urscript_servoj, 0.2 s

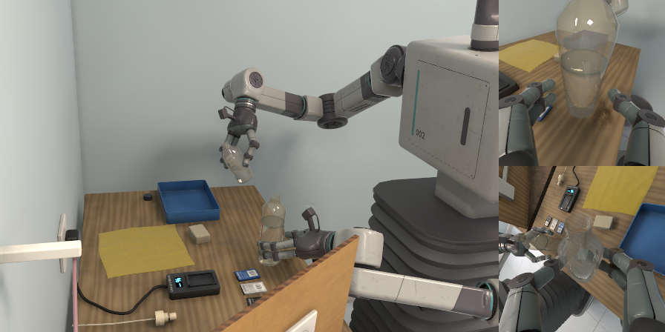R joints 15 52 -2 108 -94 81 -98, 501 -266 180, 23 59 -77, 49 -76 -43, 42, tips 0 -30 145, 12 28 146, -12 29 146. L joints -5 8 -19 109 -123 47 -150, 450 -56 63, 46 -80 -39, -87 -50 0, 78, tips 0 48 146, 12 -47 146, -12 -47 147. Torso joints 243. Camera 820 834 647, -28 -88 -38, -96 27 8
servoj([0.2616, 0.9160, -0.0349, 1.8788, -1.6416, 1.4180, -1.7036]) # right
rq_move(171) # right
set_thumb([0.000, -0.030, 0.145]) # right
set_index([0.012, 0.028, 0.146]) # right
set_middle([-0.012, 0.029, 0.146]) # right
servoj([-0.0929, 0.1478, -0.3338, 1.8986, -2.1491, 0.8170, -2.6185]) # left
rq_move(98) # left
set_thumb([0.000, 0.048, 0.146]) # left
set_index([0.012, -0.047, 0.146]) # left
set_middle([-0.012, -0.047, 0.147]) # left
set_torso([0.243])

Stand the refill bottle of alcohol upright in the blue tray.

servoj([0.2474, 0.9180, 0.0018, 1.7939, -1.6865, 1.3291, -1.8506]) # right
rq_move(201) # right
set_thumb([0.000, -0.016, 0.141]) # right
set_index([0.012, 0.018, 0.144]) # right
set_middle([-0.012, 0.017, 0.144]) # right
servoj([-0.1291, 0.1712, -0.3042, 1.9499, -2.1295, 0.8392, -2.6190]) # left
rq_move(86) # left
set_thumb([0.000, 0.051, 0.146]) # left
set_index([0.012, -0.049, 0.146]) # left
set_middle([-0.012, -0.050, 0.147]) # left
set_torso([0.244])
